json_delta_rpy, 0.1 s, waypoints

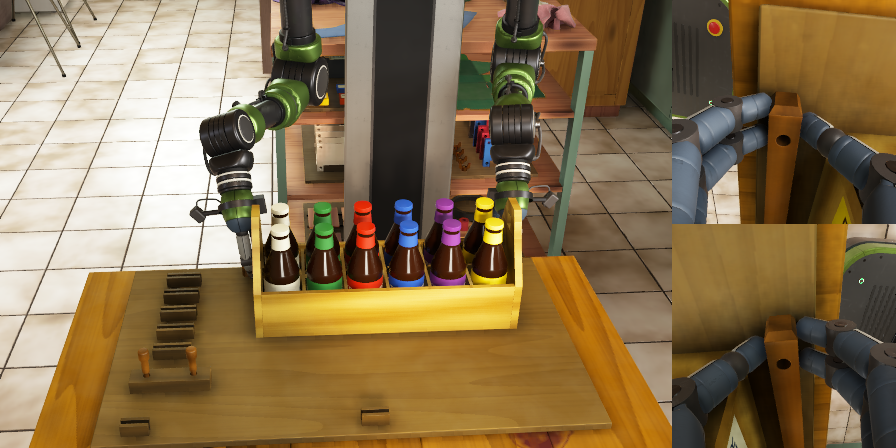R 428 -251 787, -2 14 -99, -99 -16 0, 18, tips 0 -19 146, 12 16 147, -12 16 147. L 359 191 787, 1 -7 -100, 99 14 0, 15, tips 0 17 145, 12 -16 146, -12 -16 146. Base. Camera 1645 1 1599, -86 -7 -51, -8 100 0

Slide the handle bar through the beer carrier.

{"right": {"position": {"x": 0.0, "y": 0.0, "z": 20.0}, "rotation": {"roll": -0.1, "pitch": 0.0, "yaw": -0.5}, "grip": 0.00, "thumb": {"thumb_x": 0.0, "thumb_y": 18.0, "thumb_z": -7.0}, "index": {"index_x": 0.0, "index_y": -11.0, "index_z": -4.0}, "middle": {"middle_x": 0.0, "middle_y": -12.0, "middle_z": -4.0}}, "left": {"position": {"x": 0.0, "y": 0.0, "z": 20.0}, "rotation": {"roll": 0.0, "pitch": 0.4, "yaw": 0.0}, "grip": 0.01, "thumb": {"thumb_x": 0.0, "thumb_y": -6.1, "thumb_z": -2.1}, "index": {"index_x": 0.0, "index_y": 4.4, "index_z": -1.1}, "middle": {"middle_x": 0.0, "middle_y": 4.4, "middle_z": -1.4}}, "base": {"forward": 0.1, "left": -0.1, "turn_left": -0.1}}
